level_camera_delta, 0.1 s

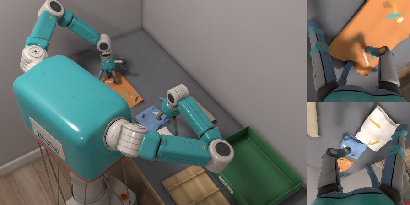R 82 1333 1066, -17 95 26, -90 -4 -44, 50, tips 0 -32 123, 93 0 111, 0 31 123, -92 0 112. L -193 1464 1419, 14 97 -20, 54 -24 -81, 42, tips 0 27 123, 95 0 110, 0 -29 123, -95 0 110. Base. Camera 1484, 1 76 65, 100 -2 0

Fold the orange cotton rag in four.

R500500500500500500501t500500500i503500497m500500500r497500497 L504503493499500500501t500500500i502500498m500500501r499500499 B500500500
